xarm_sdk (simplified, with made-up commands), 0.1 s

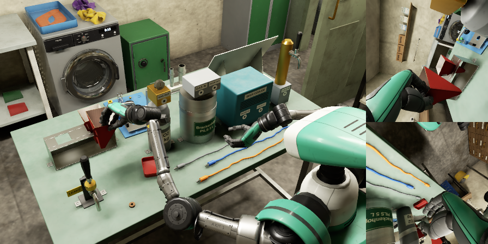R 475 -112 183, 96 13 -23, -26 63 -73, 17, tips 15 31 124, 21 63 126, 4 63 125, -13 63 121, -28 65 109. L 766 237 272, 47 45 -76, -87 37 -32, 0, tips 16 -38 125, 24 -49 125, 5 -50 123, -12 -47 120, -27 -49 109. Base. Camera -122 791 1083, 54 -57 -62, -73 -68 -1
right.set_servo_cartesian([475.4, -112.4, 183.0, -107.5, 40.0, -94.0])
right.set_gripper_position(149)
right.move_thumb(14.9, 31.0, 124.1)
right.move_index(20.8, 62.9, 125.6)
right.move_middle(4.1, 62.7, 124.9)
right.move_ring(-12.7, 63.5, 121.4)
right.move_little(-27.7, 65.1, 109.2)
left.set_servo_cartesian([765.7, 237.2, 272.2, -157.2, 34.5, -99.3])
left.set_gripper_position(0)
left.move_thumb(16.0, -38.3, 124.6)
left.move_index(23.6, -49.0, 125.3)
left.move_middle(4.9, -49.8, 122.5)
left.move_ring(-12.0, -47.4, 120.3)
left.move_little(-27.4, -49.0, 109.3)
base.move(0.0, 0.0, 0.0)

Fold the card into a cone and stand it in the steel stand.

right.set_servo_cartesian([475.0, -112.3, 183.2, -107.5, 40.0, -94.0])
right.set_gripper_position(152)
right.move_thumb(14.9, 31.4, 124.1)
right.move_index(20.8, 63.3, 125.0)
right.move_middle(4.1, 62.4, 124.7)
right.move_ring(-12.8, 63.5, 121.7)
right.move_little(-27.5, 64.6, 109.1)
left.set_servo_cartesian([765.3, 237.2, 272.5, -157.2, 34.5, -99.3])
left.move_thumb(16.6, -60.2, 115.6)
left.move_index(19.3, -35.4, 119.4)
left.move_middle(4.5, -48.1, 122.0)
left.move_ring(-11.1, -42.5, 117.6)
base.move(34.9, 20.9, -0.4)
